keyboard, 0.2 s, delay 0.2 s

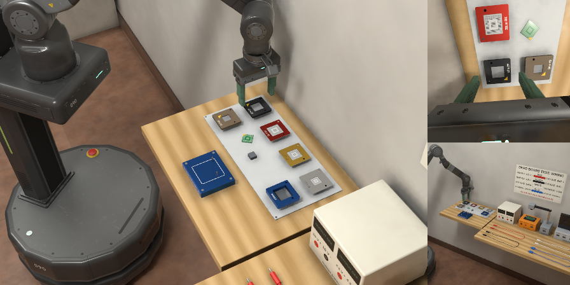R 58 995 1107, -1 100 -1, -90 -1 -44, 75. Camera 1054, -4 72 69, 100 5 0

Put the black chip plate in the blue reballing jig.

> a1 f1
